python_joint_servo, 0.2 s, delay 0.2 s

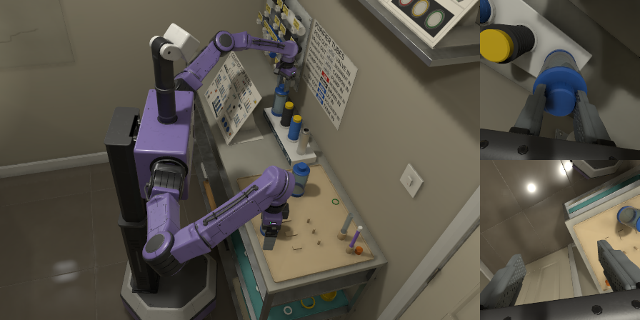R joints 169 78 43 108 -1 -156 95, 380 -409 400, 0 0 -100, 0 100 0, 94. L joints 132 53 17 59 -23 -89 53, 534 581 206, 0 1 -100, -67 74 0, 37. Torso joints 825. Base. Camera 230 -1068 1366, 5 70 -72, 100 -1 7
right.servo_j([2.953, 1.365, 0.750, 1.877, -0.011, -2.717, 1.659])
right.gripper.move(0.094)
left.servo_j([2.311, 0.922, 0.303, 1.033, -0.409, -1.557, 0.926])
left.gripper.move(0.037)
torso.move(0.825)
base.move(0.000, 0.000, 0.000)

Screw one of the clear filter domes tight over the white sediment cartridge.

right.servo_j([2.953, 1.364, 0.749, 1.876, -0.010, -2.718, 1.658])
left.servo_j([2.250, 1.010, 0.505, 1.034, -0.541, -1.641, -0.027])
left.gripper.move(0.027)
